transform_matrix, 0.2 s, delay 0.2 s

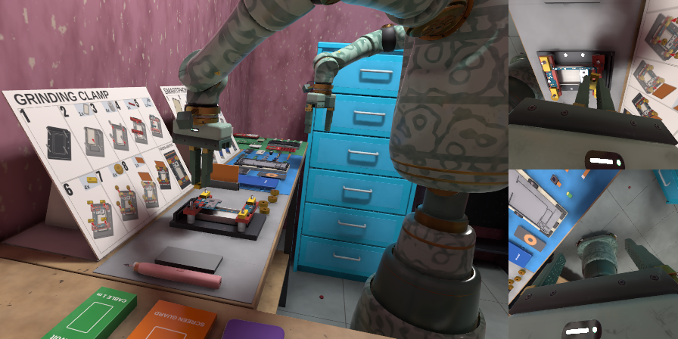R 446 -44 149, 0 0 -100, 0 -100 0, 110. L 322 553 98, 0 0 -100, 95 33 0, 13. Base. Camera -208 950 310, 67 -70 -27, -71 -70 7
right matrix: 1.000 0.000 -0.001 0.446 0.000 -1.000 0.000 -0.044 -0.001 0.000 -1.000 0.149; gripper: 0.110
left matrix: -0.326 0.945 0.002 0.322 0.945 0.326 -0.003 0.553 -0.003 0.001 -1.000 0.098; gripper: 0.013
base: 0.000 0.000 0.000

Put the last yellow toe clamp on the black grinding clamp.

left matrix: -0.529 0.848 0.003 0.320 0.848 0.529 -0.006 0.574 -0.006 -0.001 -1.000 0.081; gripper: 0.008
